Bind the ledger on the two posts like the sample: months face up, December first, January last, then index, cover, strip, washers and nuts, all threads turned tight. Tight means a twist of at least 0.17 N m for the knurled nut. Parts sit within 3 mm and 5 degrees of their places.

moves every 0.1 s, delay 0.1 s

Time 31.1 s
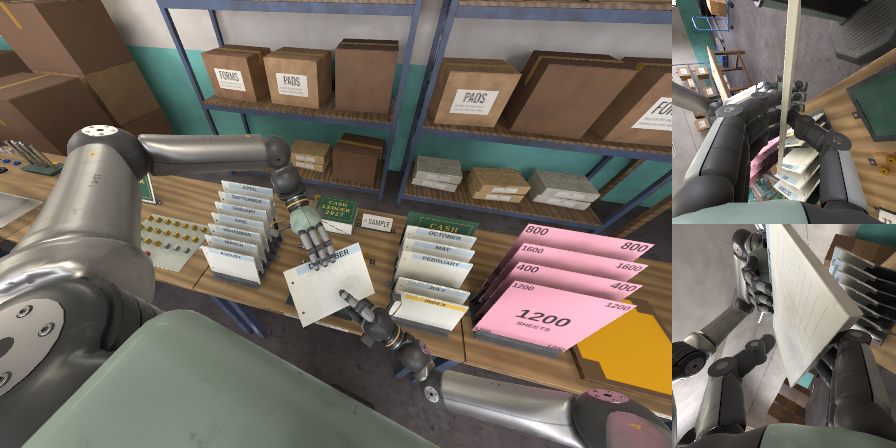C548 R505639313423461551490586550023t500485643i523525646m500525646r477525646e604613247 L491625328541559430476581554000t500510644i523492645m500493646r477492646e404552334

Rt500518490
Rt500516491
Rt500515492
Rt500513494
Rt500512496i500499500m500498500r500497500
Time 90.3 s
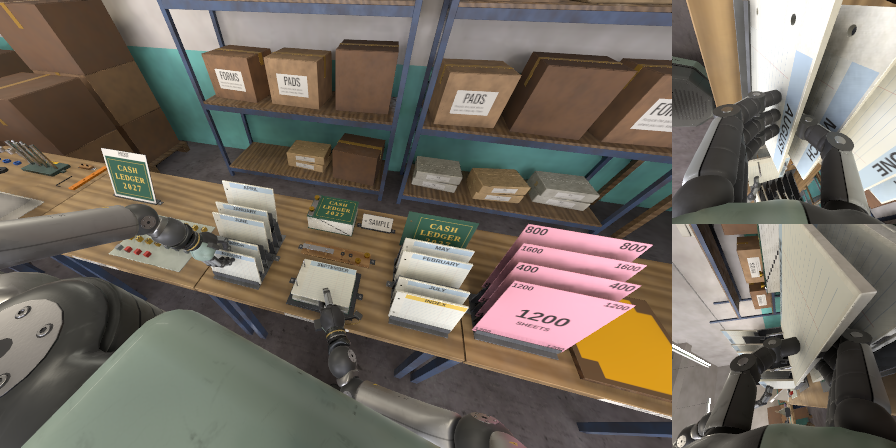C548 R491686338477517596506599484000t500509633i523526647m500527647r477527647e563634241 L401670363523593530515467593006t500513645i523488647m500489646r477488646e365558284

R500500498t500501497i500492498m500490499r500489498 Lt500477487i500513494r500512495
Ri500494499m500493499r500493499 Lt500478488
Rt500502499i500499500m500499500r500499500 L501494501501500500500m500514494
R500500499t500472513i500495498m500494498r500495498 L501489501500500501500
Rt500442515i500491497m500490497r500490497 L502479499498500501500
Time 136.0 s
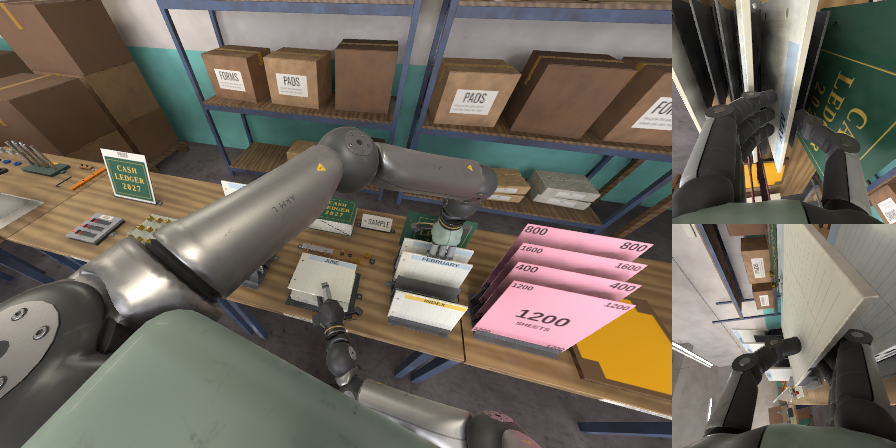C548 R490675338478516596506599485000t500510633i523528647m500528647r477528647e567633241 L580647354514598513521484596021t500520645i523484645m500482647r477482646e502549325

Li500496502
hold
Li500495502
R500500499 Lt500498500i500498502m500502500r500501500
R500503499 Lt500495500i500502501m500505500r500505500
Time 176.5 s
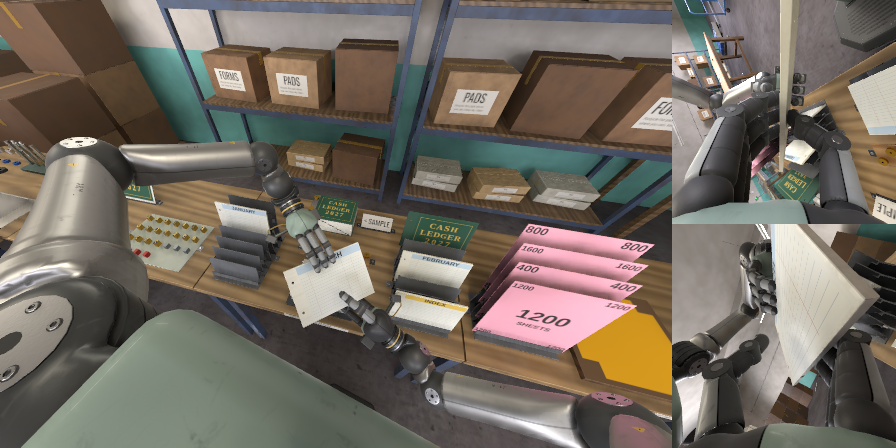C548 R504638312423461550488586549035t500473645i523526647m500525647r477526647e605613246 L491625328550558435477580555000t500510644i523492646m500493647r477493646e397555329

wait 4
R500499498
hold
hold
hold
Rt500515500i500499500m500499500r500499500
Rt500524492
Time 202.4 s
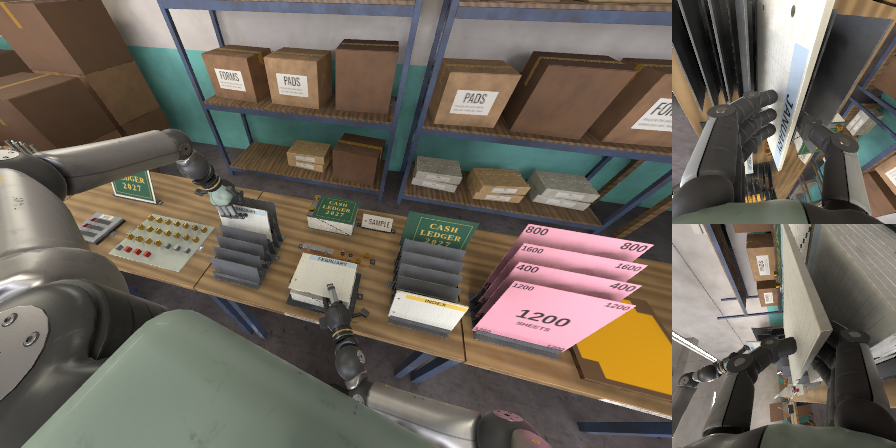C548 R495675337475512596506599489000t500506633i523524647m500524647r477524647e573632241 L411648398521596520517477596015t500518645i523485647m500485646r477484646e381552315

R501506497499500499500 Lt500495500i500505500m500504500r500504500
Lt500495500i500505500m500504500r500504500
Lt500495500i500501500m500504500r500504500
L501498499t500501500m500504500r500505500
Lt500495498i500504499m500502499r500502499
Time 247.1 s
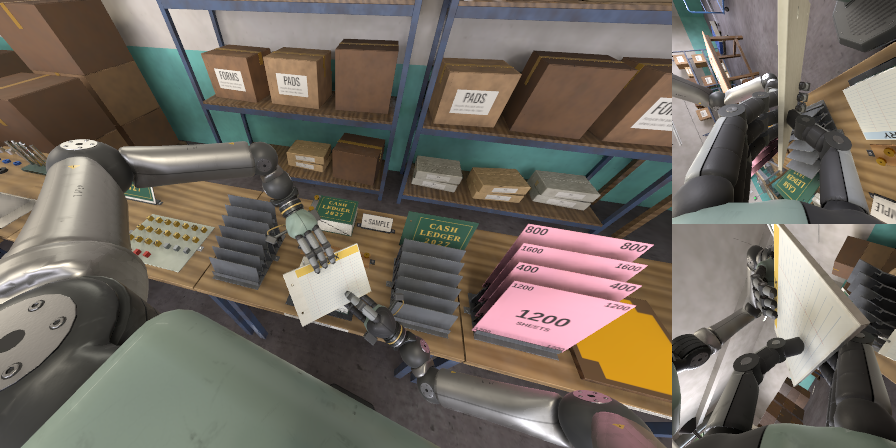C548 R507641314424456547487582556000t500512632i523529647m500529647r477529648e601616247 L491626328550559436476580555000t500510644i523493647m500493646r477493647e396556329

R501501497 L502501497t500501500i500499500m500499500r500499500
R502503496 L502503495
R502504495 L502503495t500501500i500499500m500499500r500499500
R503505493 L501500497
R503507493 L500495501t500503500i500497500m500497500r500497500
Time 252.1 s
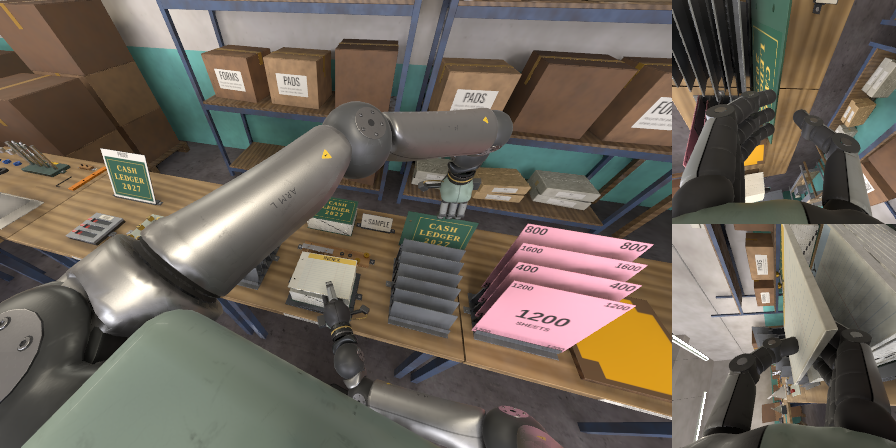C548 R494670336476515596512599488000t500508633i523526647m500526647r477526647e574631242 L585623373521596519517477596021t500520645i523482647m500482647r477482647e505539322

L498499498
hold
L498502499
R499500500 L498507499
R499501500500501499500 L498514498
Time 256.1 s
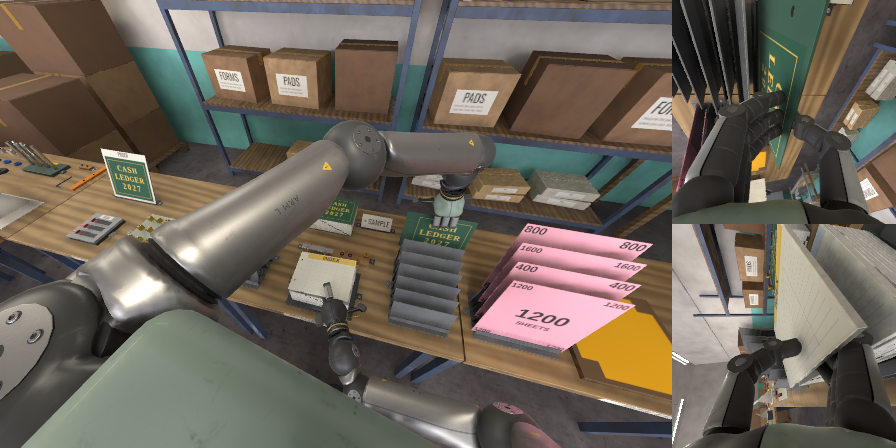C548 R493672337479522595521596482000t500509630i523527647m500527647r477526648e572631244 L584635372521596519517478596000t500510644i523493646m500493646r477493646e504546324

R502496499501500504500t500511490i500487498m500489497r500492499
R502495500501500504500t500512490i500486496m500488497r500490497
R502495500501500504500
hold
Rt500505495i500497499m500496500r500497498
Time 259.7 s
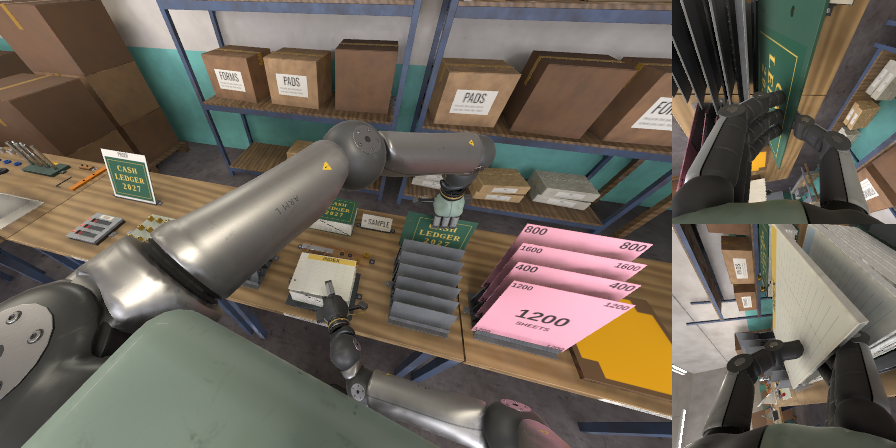C548 R493672338480530593516595473000t500511627i523526648m500527647r477527648e575629245 L584635372521596519517478596000t500510644i523493646m500493646r477493646e504546324

Rt500509491i500497498m500496498r500495498
Rt500510490m500494497r500494497
Rt500510490i500494497m500492497r500492497
Ri500490497m500488497r500489497
Ri500486497m500486497r500486497
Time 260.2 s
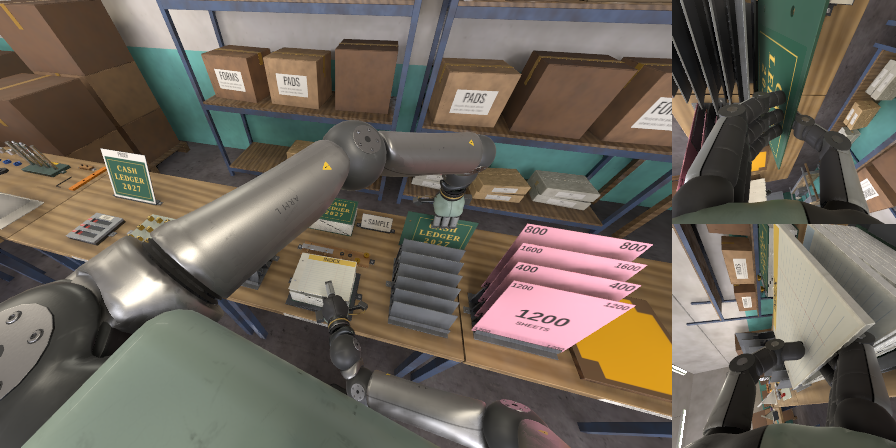C548 R493673338480530593516595473000t500512625i523529647m500528647r477528647e574629245 L584635372521596519517478596000t500510644i523493646m500493646r477493646e504546323

R499499499501501499500
hold
R499498498501501500500t500505494i500496500m500496500r500496500
R499498499t500506493i500493500m500493499r500493499
R499499500499500500500t500507492i500490500m500490499r500490499
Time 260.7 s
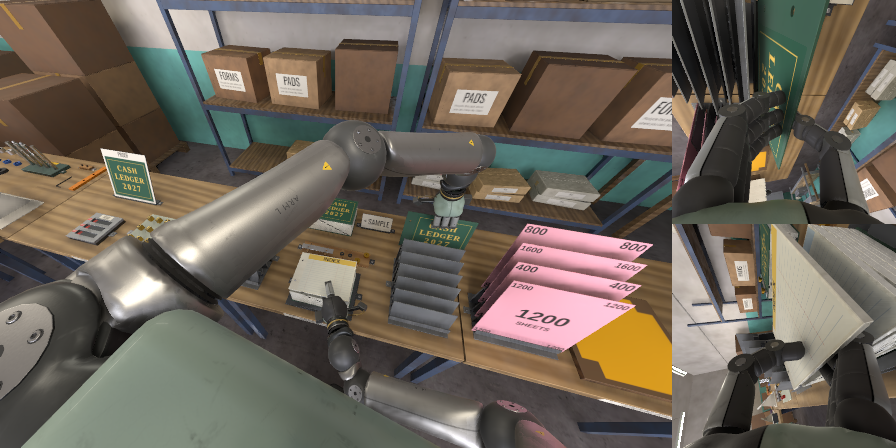C548 R493672338481529594516595474000t500512624i523528647m500528647r477528647e573630245 L584635372521596519517478596000t500510644i523493646m500493646r477493646e504546323

R500499501497500500500t500509491i500488499m500487498r500486497
R500500501496500501500t500510489i500486497m500486496r500485496
R499501500496500500500t500511489m500486496r500485496
R499501500497500500500
hold
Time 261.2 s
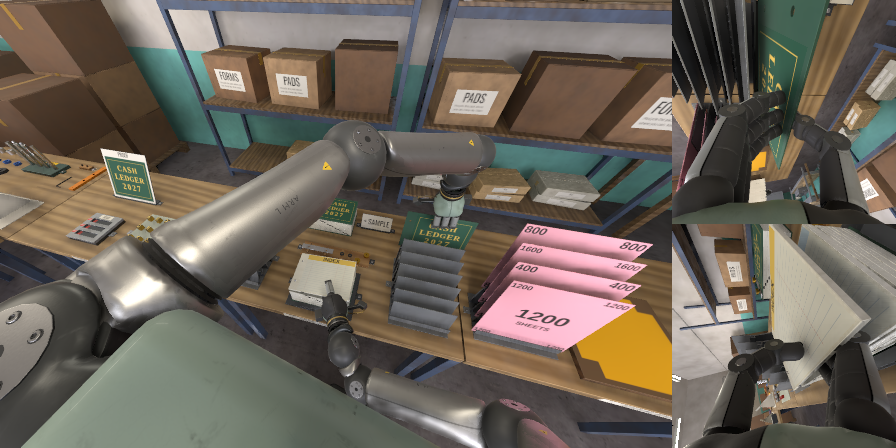C548 R493673339482535592516593468000t500511624i523526648m500526647r477527647e574630245 L584635372521596519517478596000t500510644i523493646m500493646r477493646e504546323

Rt500505494i500498499m500498499r500497499
Rt500506493i500496498m500496498r500495498
Rt500508491m500494497r500493497
Rt500509490i500493497m500492497r500491497
Rt500510489i500490497m500489497r500488497
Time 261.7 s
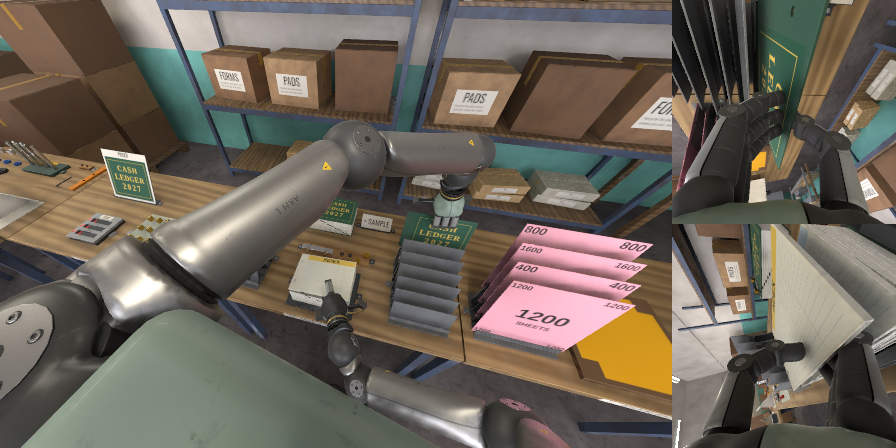C548 R493673339481535592515593467000t500512623i523528647m500528647r477528647e574629245 L584635372521596519517478596000t500510644i523493646m500493646r477493646e504546324

Rt500511488i500487497m500486497r500486497
hold
R499501498
hold
R499500499
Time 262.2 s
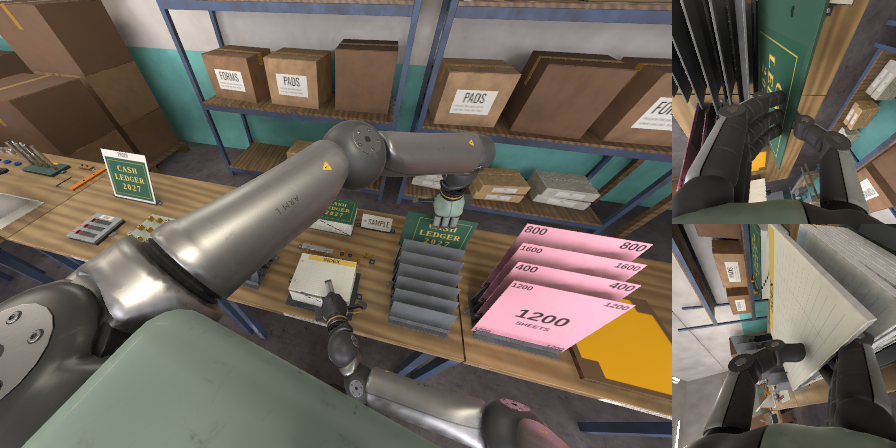C548 R493673339482535592515593467000t500512622i523527646m500527647r477526647e574630245 L584635372521596519517478596000t500510644i523493646m500493646r477493646e504546324

Rt500505494i500497501m500497500r500497500
Rt500506493i500494500m500495499r500496499
Rt500506492i500491500m500493499r500493498
R499500499500500499500t500508491i500489499m500490498r500491497
R498500499499500498500t500509490i500487498m500487497r500489497
R498501499499500496500t500512488i500486496m500486496r500488496
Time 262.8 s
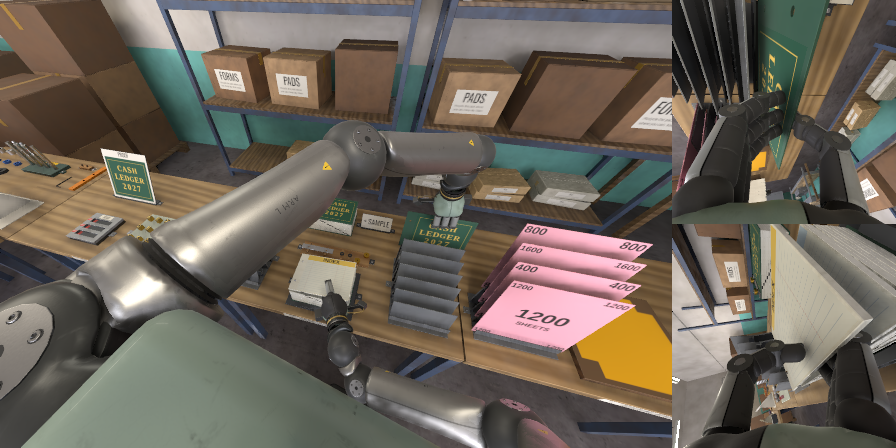C548 R493673339482536592515593467000t500512622i523527648m500527647r477527647e574630245 L584635372521596519517478596000t500510644i523493646m500493646r477493646e504546324

R498501499499500496500
R498501499499500496500
R498501499t500508494i500496499m500497499r500498500
R498501499499499497500t500510489i500495499m500497499r500498500
Rt500512488i500492499m500496499
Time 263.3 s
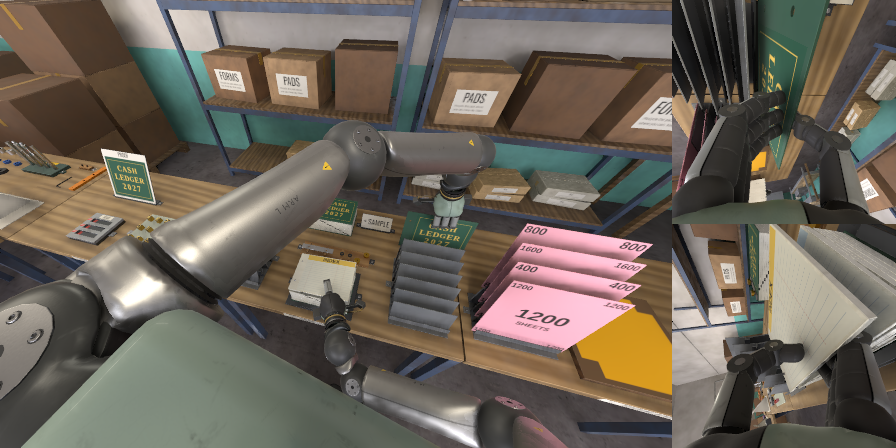C548 R493674339484538591519592465000t500511621i523527647m500525647r477525646e572630246 L584635372521596519517478596000t500510644i523493646m500493646r477493646e504546324

Rt500513487i500488498m500494498r500497500
Rt500514486m500492498r500495500
Rt500514485m500489497r500494499
R499501499
R499500499
R500499500t500504495i500491499m500495499r500497498
Rt500505493i500489499m500492499r500496498
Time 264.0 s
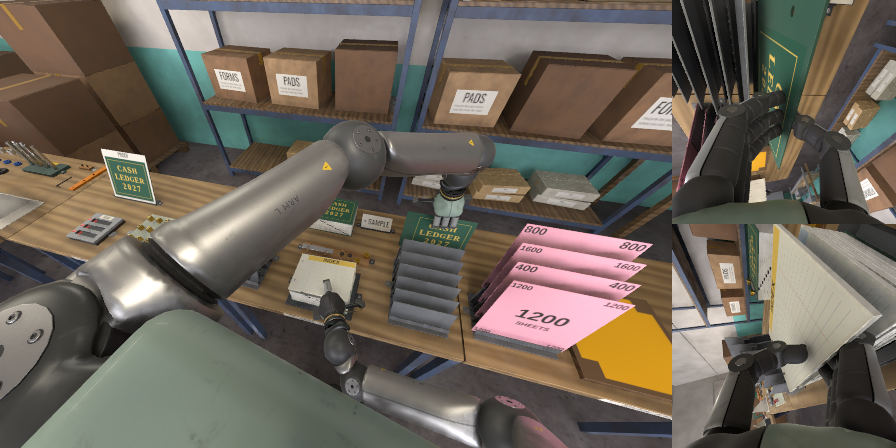C548 R493673339485539591519591464000t500514620i523529647m500528647r477527648e572629246 L584635372521596519517478596000t500510644i523493646m500493646r477493646e504546324

R500501499t500506492i500488499m500489498r500495498
R500502499t500508490i500488498m500487497r500493497
R499503499t500510489i500487498m500486496r500492497
R499504499500500497500t500511488i500487497m500486496r500491497
R498504499
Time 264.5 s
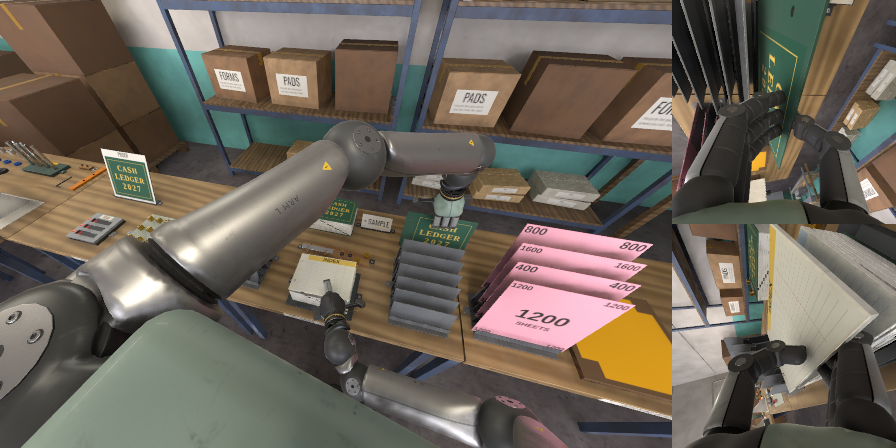C548 R493674339485539591520591464000t500513618i523526647m500525647r477525646e572629246 L584635372521596519517478596000t500510644i523493646m500493646r477493646e504546324

R498504499500499497500t500505494i500498500m500500499r500500501
R499504499500499497500t500506491i500497500
R499504500t500508490i500496501r500501501
R499504500t500509489i500493501
Rt500510488i500492501m500497499r500502500
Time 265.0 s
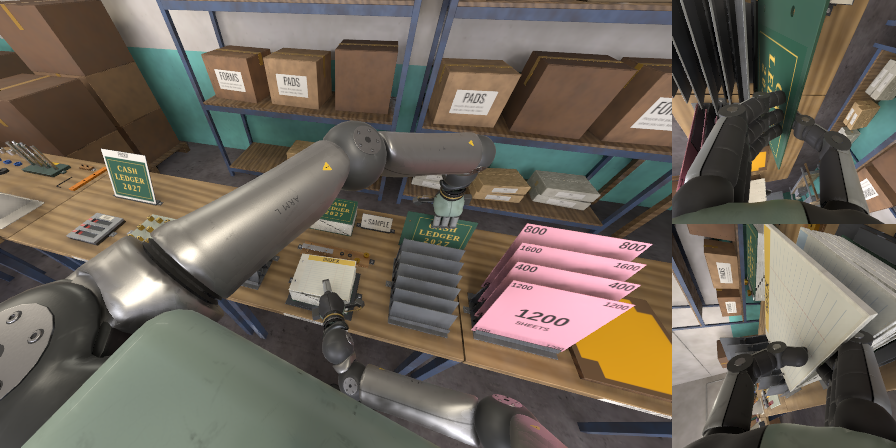C548 R492674339486540590523590463000t500514615i523527647m500526646r477524647e571629247 L584635372521596519517477596000t500510644i523493646m500493646r477493646e504546324

Rt500511489i500490500m500496500r500502499
hold
Rt500495509i500491498m500498500r500500498
Rt500484520i500487497m500497500
Rt500487515m500495499r500500497
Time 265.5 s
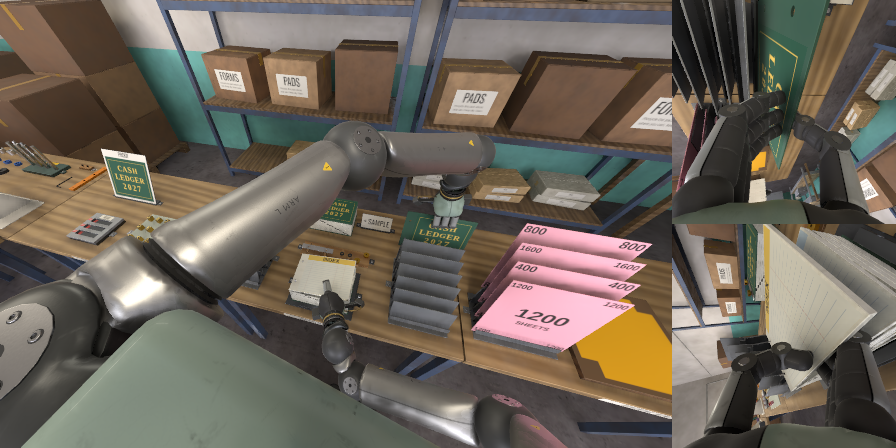C548 R493674339486541590523590463000t500517611i523527648m500526647r477524647e571629247 L584635372521596519517477596000t500510644i523493646m500493646r477493646e504546324

R499503500501499499500t500484517i500489498m500495499r500502498
Rt500483513i500491498m500498499r500504498
Rt500483511i500491498m500501500r500509500
Rt500484508i500492498m500503501r500514503
Rt500484505r500514503
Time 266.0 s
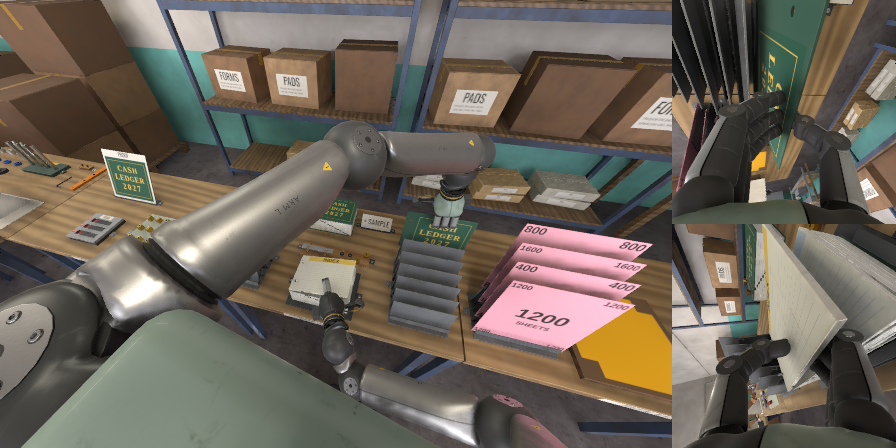C548 R493675339486541590524590463009t500495634i523516646m500522646r477519643e571629247 L584635372521596519517478596000t500510644i523493646m500493646r477493646e504546324

Rt500482506m500502500r500514503
Rt500488505r500515503
Rt500493504
Rt500497502i500498499
Rt500499501r500515502
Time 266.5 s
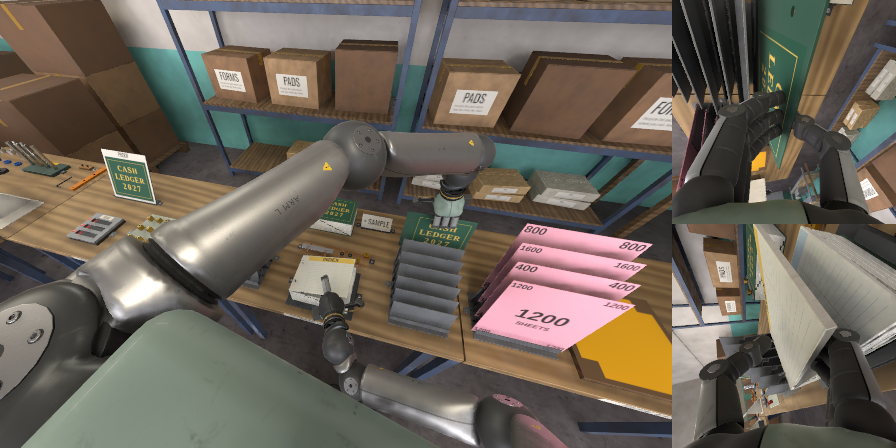C548 R492674339486540590524590463032t500475642i523513645m500524646r477522646e571629247 L584635372521596519517477596000t500510644i523493646m500493646r477493646e504546324

R500503500 Lt500476486i500513495r500515493
R505503497502501499500r500515502 L499495501
R511503494504501498500 L499489501500500500500
R522503489505502497500 L498480500499500500500
R532504484506504497500r500515502 L497472497498500500500
R539504481505504498500 L494463494e492473502
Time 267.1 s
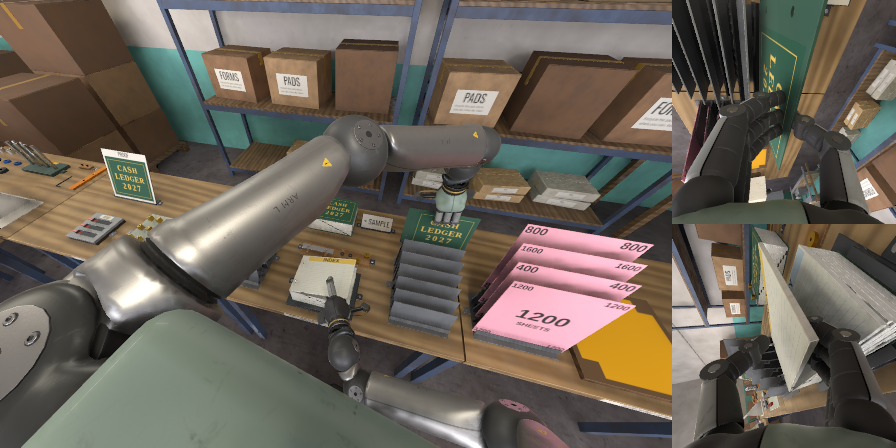C548 R499674336488536593524591467033t500474643i523513645m500525646r477522646e574630245 L584629372521596517517479596000t500510644i523493647m500493646r477493646e505544323

R541503479503504498500 L490459493
R536502476501502498500r500516502 L481456496501500500500
R527500473499500499500e528493487 L475457499502500500500
R517496475498498500500r500512501 L471459502
R508494478497497500500r500503500 L472466503501500500500t500479488i500514493r500515493
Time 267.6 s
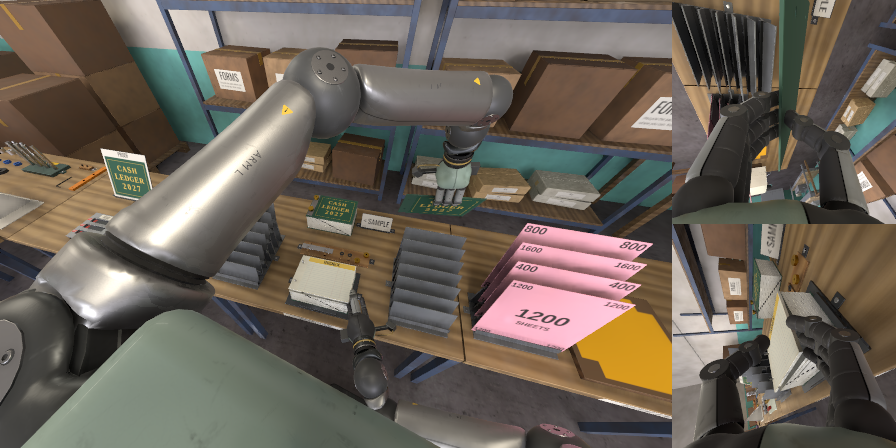C548 R515674324491535593523592468033t500474643i523512644m500525646r477534648e587628237 L576607371521596518517478596000t500507642i523493647m500493647r477493646e493526327

R502496486498498500500t500500501r500493499 L480477501501500500500
R500498494r500489499 L489486500
R499499498500500500500
Rt500500501r500494499 L499498499
hold
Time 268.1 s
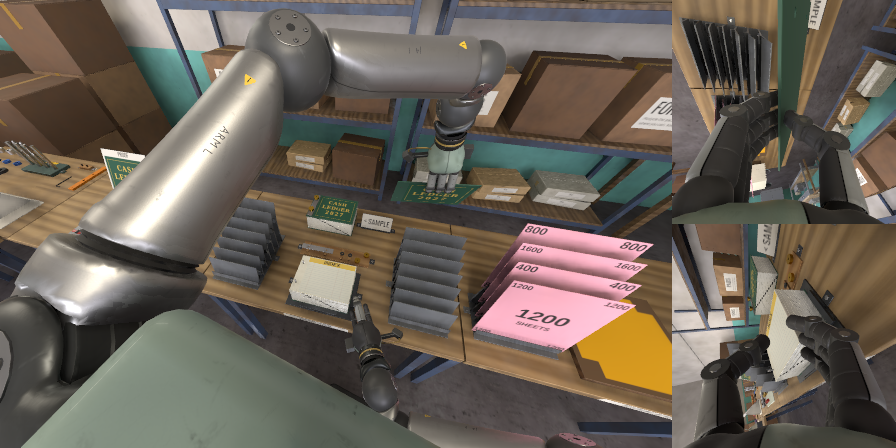C548 R517673319489538592524591466033t500474644i523512644m500525646r477527647e593627234 L569598372521596519517477596000t500507642i523493647m500493647r477493647e484519329

Lt500481489i500515492m500514493
Rt500499501i500514502m500501500r500501500 L497499499
R499498498502498501500r500501500 L492499496498499499500
R499497497504495501500 L485500492495497499500
R499495495508492502500 L475502487490495498500
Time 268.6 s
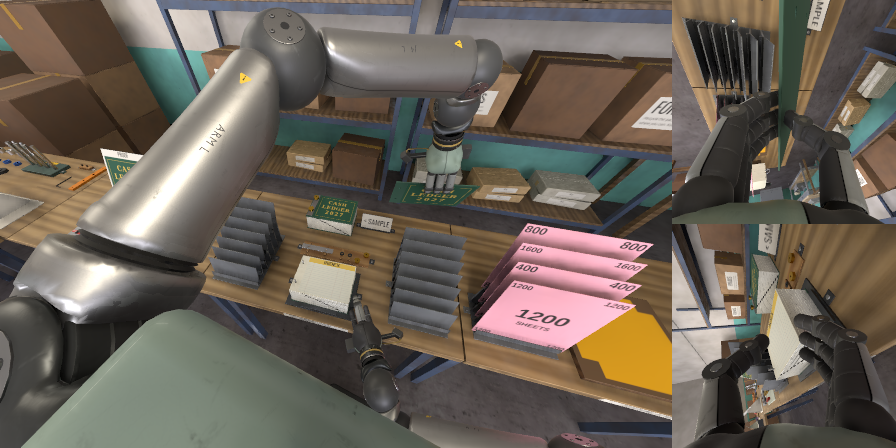C548 R516672318487536592524592468035t500473645i523522646m500526646r477526647e593626234 L567599371522596517516479596000t500507642i523493647m500493647r477493647e483518330

R498493493511490504500 L467504483486494498500
R498492491512488504500 L462504480484493498500
R498492491513487504500 L459504478483493498500
R499492491513487504500 L458504478483493497500
R499492491513487505500 L458504478482493497500
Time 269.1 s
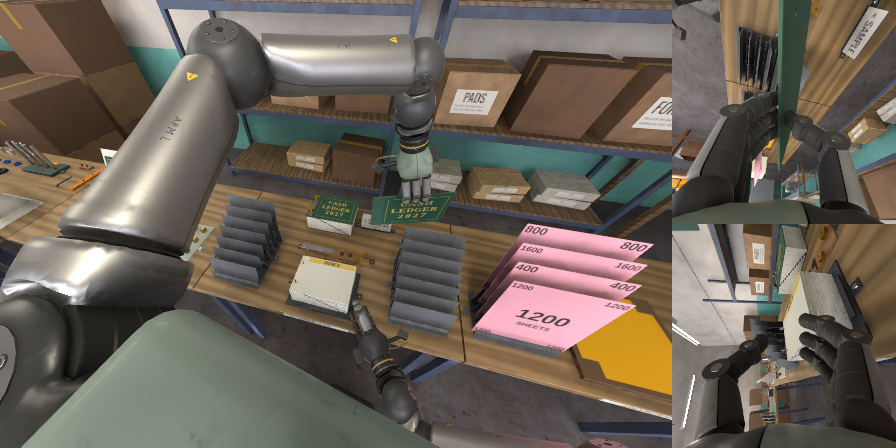C548 R516668315466515593522597492035t500473645i523525646m500526646r477526647e601622232 L549601361525597494504505600000t500507642i523493647m500493647r477493647e463521338

R499492491514487505500 L458505478482492498500e455514508
R499492492514487504500 L459506478482492498500e457516505
R499492492513487504500 L460508478482493498500e457520503
R499491492513487504500 L459511477482493498500t500482490i500516492r500516492e455522500
R498491492514487504500 L460515478483493498500
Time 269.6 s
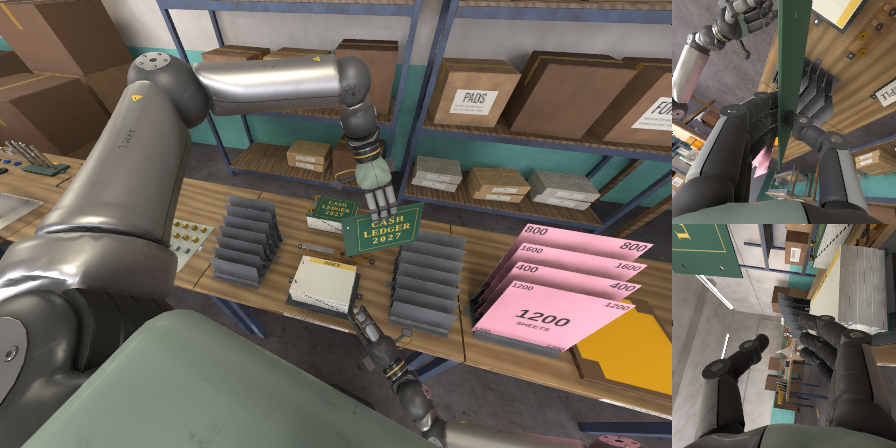C548 R515664310444490582512597521035t500473645i523525646m500526646r477526647e605619233 L527604349532589468491537592000t500507642i523493647m500493647r477493647e437530342

R498492492514487505500 L459520478482493498500
R498492492513487505500 L460522478482493497500
R499491492513487504500 L459524477483492497500
R498491493512488504500 L460524477483493498500
R498493494511489504500e487508499 L460523477483493498500
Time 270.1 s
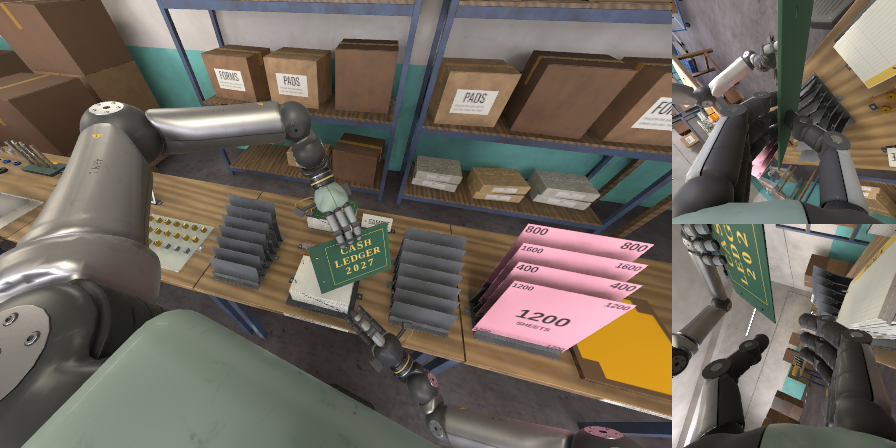C548 R514659305427467560497589545035t500473645i523525646m500526646r477526647e602621236 L505616337542573446481565573000t500507643i523493647m500493646r477493647e412545338

R500495495508493503500 L464521480484493498500
R500497496505496501500 L469518482486494498500
L482511488492497499500
L495503495
R502499499500500501500 L501499498499500500500
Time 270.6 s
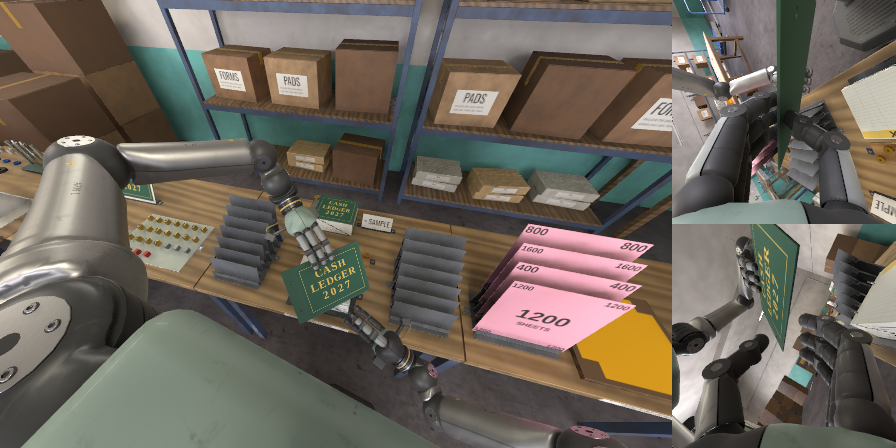C548 R514657304423459549489584553035t500473645i523525646m500526646r477526647e598623236 L490625329550558436477580555000t500507643i523493647m500493647r477493647e397554329

L502499499t500482491m500515493
hold
hold
hold
L501499498
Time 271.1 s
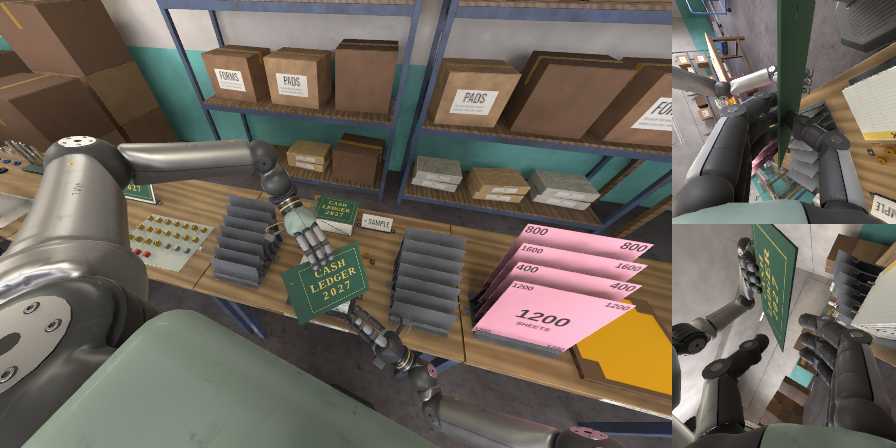C548 R514657304423459549489584553035t500473645i523525646m500526646r477526647e598623236 L490625329550558435477581554000t500508643i523493647m500493647r477493647e396555329

L502499498
hold
hold
hold
R496496506503499502500
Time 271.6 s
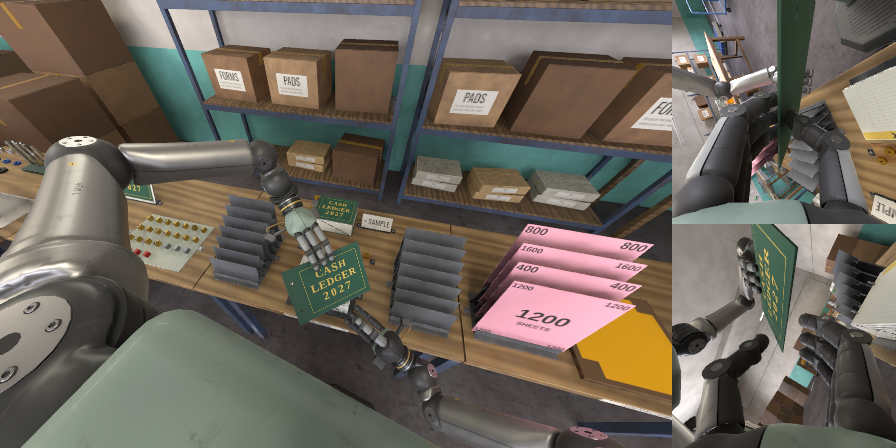C548 R514657304423459549489584553035t500473645i523525646m500526646r477526647e598623236 L490625329550558435477581554000t500508643i523493647m500493647r477493647e397555329

R490492514507499504500
R485484521509499504500 Lt500483491i500517491r500517491
R485478523508499504500
R489474519505499503500
R494475510
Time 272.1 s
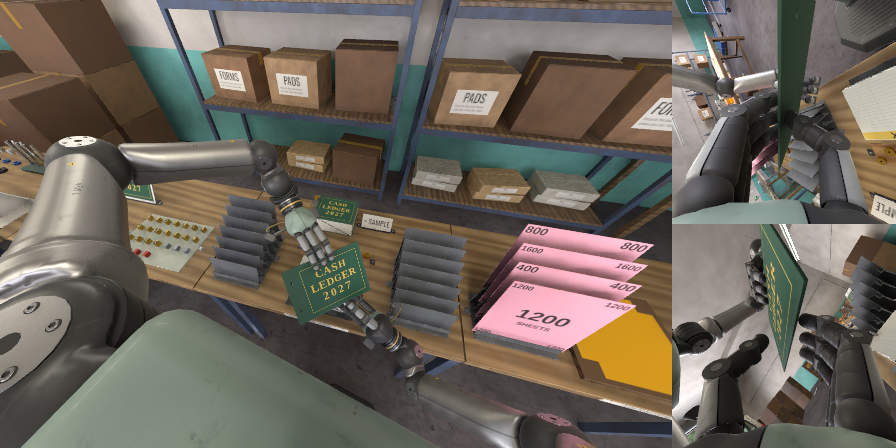C548 R508649314425448542482576562035t500473645i523525646m500526646r477526647e588627240 L490625329550558435477581554000t500508643i523494647m500493647r477493647e397555329

R499483503
R501491499
hold
hold
hold
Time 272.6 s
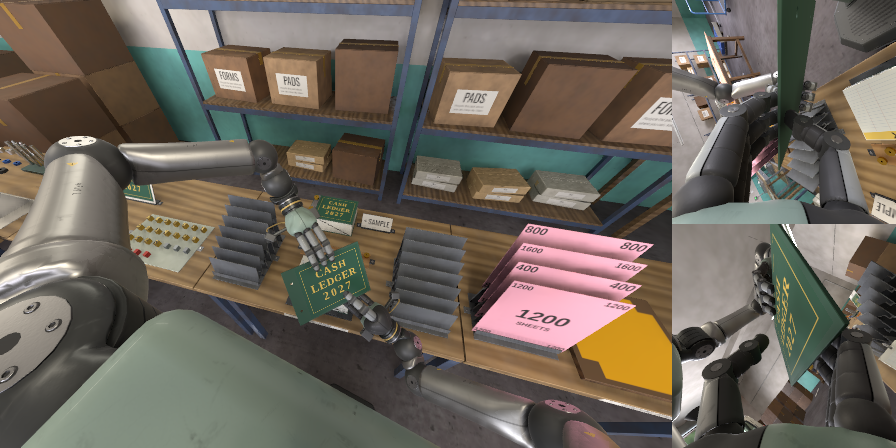C548 R506643316425448542482576563035t500473645i523525646m500526646r477526647e591623244 L490625329550558435477581554000t500508643i523494647m500493647r477493647e396555329

hold
hold
Lt500483492
R502499498
hold
R501499498
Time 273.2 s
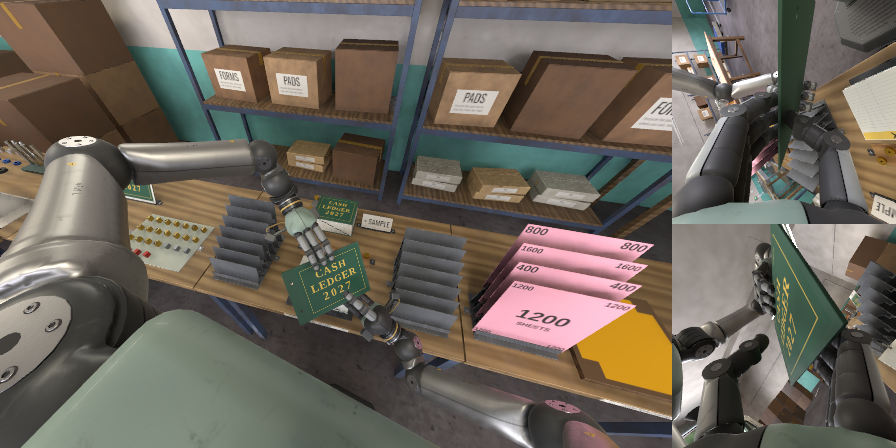C548 R507643316425448542482576563035t500473645i523525646m500526646r477526647e591623244 L490625329550558435477581554000t500508643i523494647m500494647r477494646e397555329

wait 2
Rt500515499i500498500m500497500r500497500
Rt500524491
Rt500525490
Rt500524488
Rt500519490
Rt500517491
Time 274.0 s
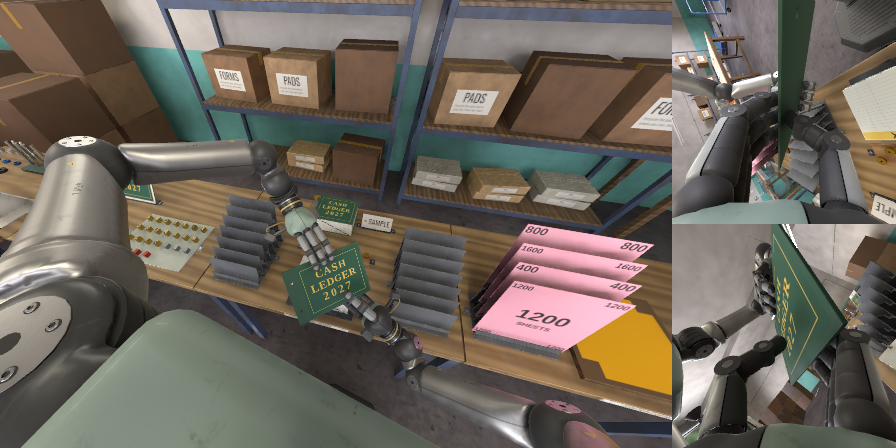C548 R507643316425448542482576563009t500497637i523523646m500523646r477523647e591623244 L490625329550558435477581554000t500508643i523494647m500494647r477494646e397555329

Rt500513493
Rt500509495
Rt500510495i500499501 Lt500484493m500515492
Rt500511495i500497501m500497500r500497499
Rt500513491i500495501m500495500r500494499
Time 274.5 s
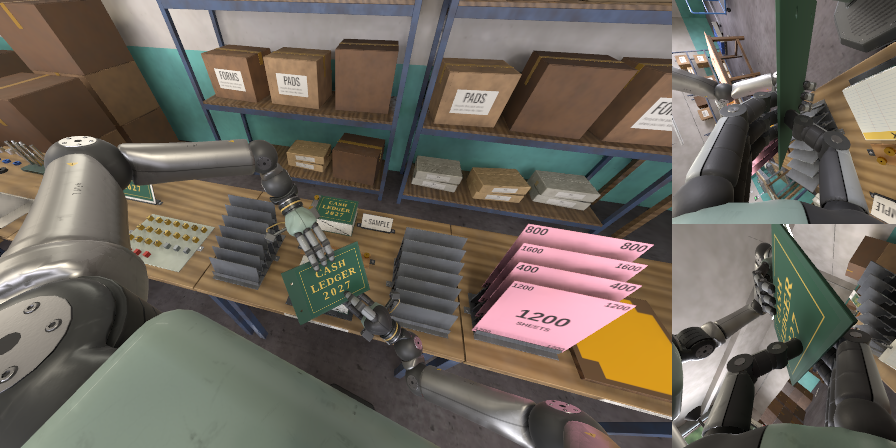C548 R507643316425448542482576563000t500512630i523525647m500525647r477525647e591623244 L490625329550558435477581554000t500508643i523494647m500494647r477494646e397555329

Rt500513489i500491499m500491499r500490498
Rt500507493i500487496m500486497r500486496 Lt500487495i500513493m500511494r500512494
R501500498t500501497i500486496m500485496 L501500498t500496498i500505498m500504498r500504498
R501501497 L502501497t500501500i500499500m500499500r500499500
R502503496 L502503496
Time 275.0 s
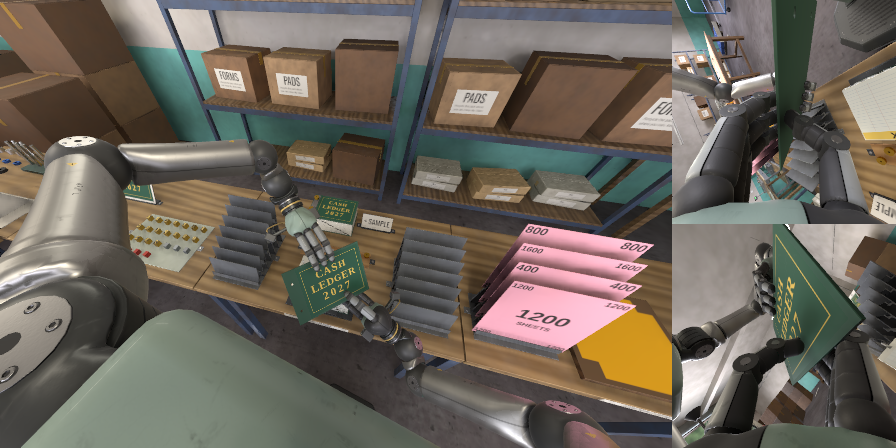C548 R507644315425448542482576562000t500511631i523525648m500525648r477525647e591623244 L490625329550558435477581554000t500508643i523493647m500493647r477493647e397555329

R502504495 L502504495t500501500i500500499
R502506493 L501501497t500501500i500500499m500500499r500500499
R502507493500500500500 L499495501501500500500t500503500i500498499m500498499r500498499
R502508495498502499500 L496488508502501500500t500508500i500492499m500491499r500491499
R500507498496504499500 L493485513503502501500t500513501i500489499m500489500r500489500
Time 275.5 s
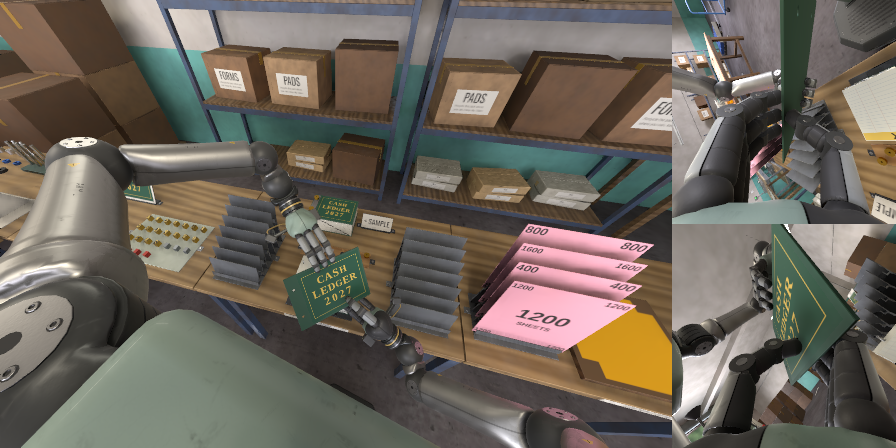C548 R508647313425449542483577562000t500510631i523524648m500524647r477524647e590625242 L490625329550558436477580555003t500511644i523490647m500491646r477491646e397555329

R497507502492506498500 L490488518507505502500t500509501i500492500m500492500r500491500
R494506506489509497500 L488493521510508503500t500504501r500496501
R493505509487511497500 L488497523513510504500e520478510
R492505510486511496500 L487500524514511505500e519473511
R492504510485511496500 L486501524515511505500e519473508
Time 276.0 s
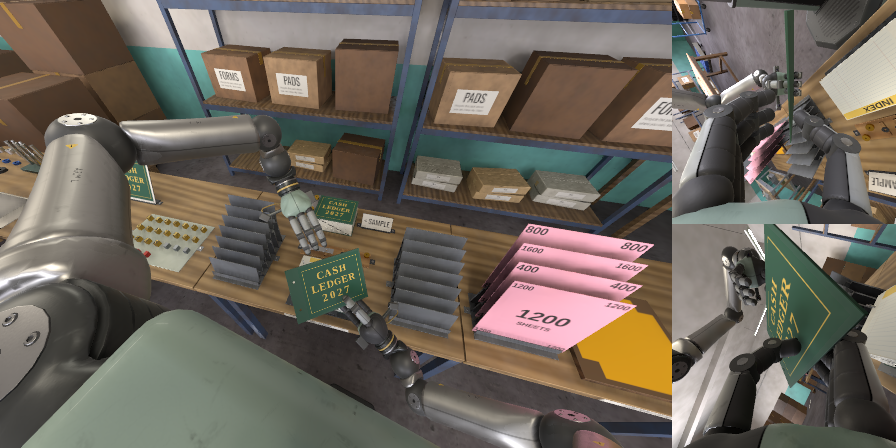C548 R505652317432462562495587548000t500509631i523523648m500523647r477523647e594623241 L484621341539571441482569570021t500520645i523481647m500482646r477482647e401547332

R492504510485511496500 L486502524515511505500e517475506
R491504510485512496500 L485501524515511505500e515478504
R491503510486512496500 L486501524515511505500e512483503
R490504511486511496500 L486503523516511504500e510487502
R491504511486511496500 L485506521515511504500
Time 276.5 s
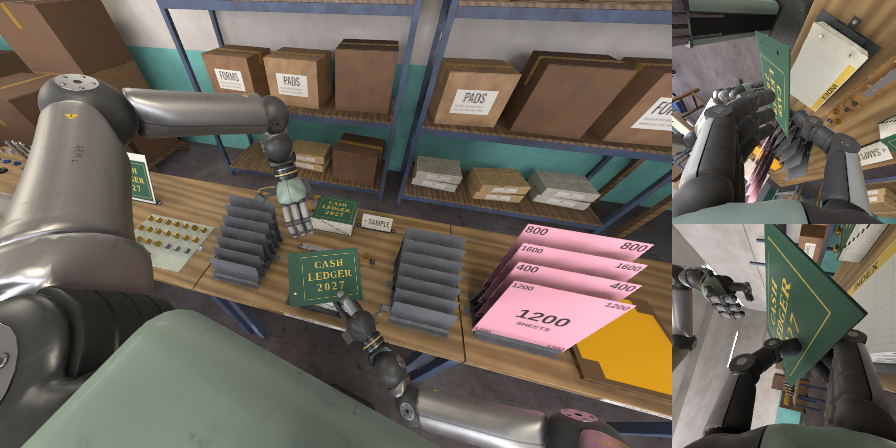C548 R500655324446486583510597522000t500510631i523523648m500523647r477523647e596622241 L475623355521588457494545589021t500520645i523481647m500482646r477482647e409535335

R491504511485512496500 L484509517515511505500
R491504511485512496500 L483513513515511505500
R491504511485512496500e483505508 L482516509516511505500
R491504512486512496500 L481519508516511504500
R491504512487511496500 L481519507515510504500
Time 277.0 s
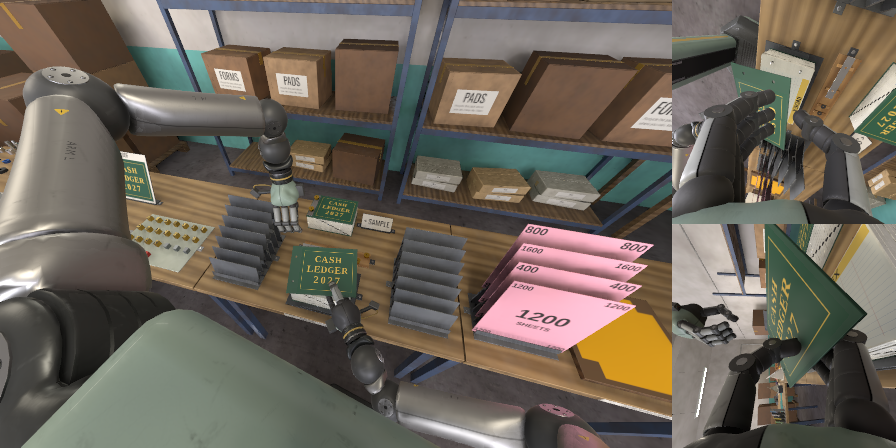C548 R496658331465514593519598492000t500509631i523523647m500523647r477523647e589625243 L465631364507598480511519598021t500520645i523481647m500482646r477482647e408533333

R492506510487510496500 L482518506514510504500
R494508507490507497500 L487514505511508504500
R497510504494505498500 L492509503508506503500
R500510501 L497504500
R501508499
